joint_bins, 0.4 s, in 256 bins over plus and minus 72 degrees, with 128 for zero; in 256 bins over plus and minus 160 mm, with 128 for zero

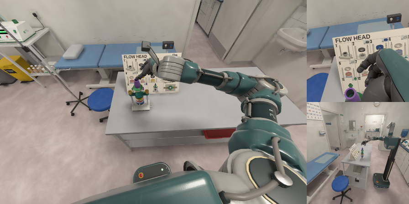R joints 70 54 -68 130 38 -69 118, 538 -43 1176, 30 66 -69, 91 -42 0, 39, tips 15 10 124, 15 84 125, 7 44 74, -10 40 64, -22 39 57. Torso joints 803. Base. Head -13 55. Camera 124 -19 1513, 55 -12 -82, -22 -98 0

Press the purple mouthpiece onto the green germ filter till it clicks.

132 148 138 135 149 133 118 106 128 128 128 128 128 128 128 128 128 128 129 129 129 128 129 128 128 128 128 128 128
